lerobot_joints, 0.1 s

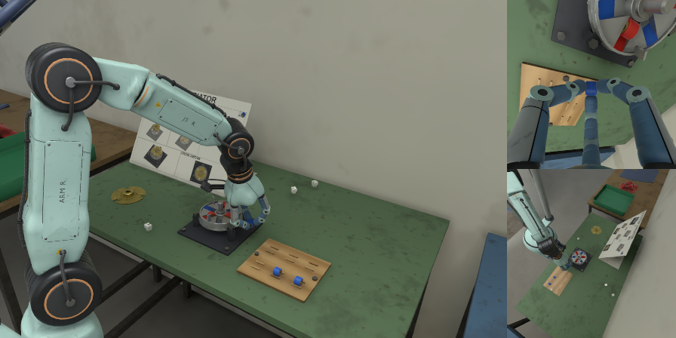R joints 28 -5 120 16 41 -28, 374 -168 926, 26 -4 -96, 95 -17 27, 15, tips 0 -16 146, 14 8 146, -13 7 146. Torso joints 126. Base. Camera -375 -585 1523, 78 43 -47, 49 -87 2
{"j1.pos": 28.2, "j2.pos": -5.0, "j3.pos": 120.1, "j4.pos": 16.2, "j5.pos": 40.7, "j6.pos": -28.2, "grip.pos": 11, "thumb_x.pos": 0.0, "thumb_y.pos": -16.2, "thumb_z.pos": 145.8, "index_x.pos": 13.9, "index_y.pos": 7.6, "index_z.pos": 146.3, "middle_x.pos": -12.8, "middle_y.pos": 6.8, "middle_z.pos": 146.0, "t1.pos": 125.5, "forward.pos": 0.0, "left.pos": 0.0, "turn_left.pos": 0.0}

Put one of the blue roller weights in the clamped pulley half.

{"j1.pos": 26.2, "j2.pos": -5.2, "j3.pos": 118.8, "j4.pos": 12.8, "j5.pos": 43.5, "j6.pos": -13.9, "grip.pos": 0, "thumb_x.pos": 0.0, "thumb_y.pos": -13.2, "thumb_z.pos": 144.4, "index_x.pos": 11.3, "index_y.pos": 4.2, "index_z.pos": 144.6, "middle_x.pos": -12.4, "middle_y.pos": 6.2, "middle_z.pos": 145.9, "t1.pos": 125.5, "forward.pos": 0.0, "left.pos": 0.1, "turn_left.pos": 0.0}
